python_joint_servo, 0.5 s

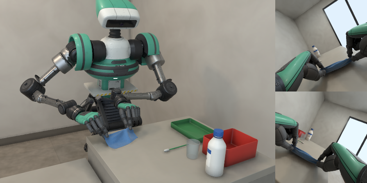R joints -11 51 1 119 51 -14 8, 514 -245 886, 56 36 -74, 75 15 64, 0, tips 15 37 125, 17 51 126, 6 44 68, -10 41 61, -21 40 54. L joints 50 6 -82 99 -34 -88 93, 495 -126 889, 65 -12 -75, -76 -15 -64, 0, tips 16 -36 125, 17 -51 126, 6 -44 68, -10 -41 60, -22 -40 54. Torso joints 238. Camera 1382 -574 1336, -84 46 -28, 47 88 2
right.servo_j([-0.185, 0.883, 0.011, 2.084, 0.890, -0.242, 0.138])
right.gripper.move(0.000)
right.move_thumb(0.015, 0.037, 0.125)
right.move_index(0.017, 0.051, 0.126)
right.move_middle(0.006, 0.044, 0.068)
right.move_ring(-0.010, 0.041, 0.061)
right.move_little(-0.021, 0.040, 0.054)
left.servo_j([0.879, 0.107, -1.440, 1.736, -0.589, -1.539, 1.628])
left.gripper.move(0.000)
left.move_thumb(0.016, -0.036, 0.125)
left.move_index(0.017, -0.051, 0.126)
left.move_middle(0.006, -0.044, 0.068)
left.move_ring(-0.010, -0.041, 0.060)
left.move_little(-0.022, -0.040, 0.054)
torso.move(0.238)

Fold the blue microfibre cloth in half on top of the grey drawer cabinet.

right.servo_j([-0.383, 0.910, 0.100, 2.144, 0.898, -0.147, 0.123])
right.move_thumb(0.016, 0.045, 0.123)
right.move_index(0.018, 0.044, 0.123)
right.move_middle(0.006, 0.044, 0.067)
right.move_ring(-0.011, 0.041, 0.061)
left.servo_j([0.803, 0.091, -1.479, 1.762, -0.672, -1.585, 1.635])
left.gripper.move(0.001)
left.move_thumb(0.016, -0.043, 0.123)
left.move_index(0.018, -0.045, 0.123)
left.move_middle(0.006, -0.044, 0.067)
left.move_ring(-0.010, -0.041, 0.059)
left.move_little(-0.021, -0.040, 0.054)
